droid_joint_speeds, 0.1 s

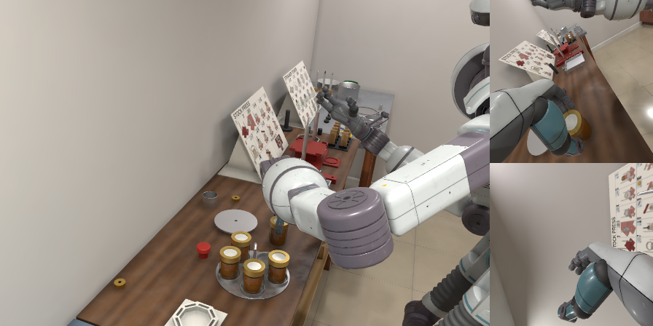R joints 0 5 21 128 129 -34 22, 496 -283 389, 24 66 71, 94 -35 1, 80, tips 21 7 153, 33 108 155, 9 108 155. L joints 84 54 -92 113 84 -42 -24, 561 101 84, 0 0 -100, -21 98 0, 70, tips 21 -13 153, 33 -103 155, 9 -103 155. Torso joints 524. Base. Camera 307 1305 862, 27 -86 -43, -94 -33 7

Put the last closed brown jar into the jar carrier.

[0.00, 0.00, 0.00, 0.01, 0.00, 0.00, 0.00, 0.33, 0.000, 0.000, 0.000, 0.000, 0.000, 0.000, 0.000, 0.000, 0.000, 0.00, 0.00, 0.00, 0.01, -0.01, 0.00, 0.01, 0.45, 0.000, -0.031, 0.000, 0.001, 0.029, 0.000, 0.000, 0.029, 0.000, 0.000, 0.000, 0.000, 0.00]
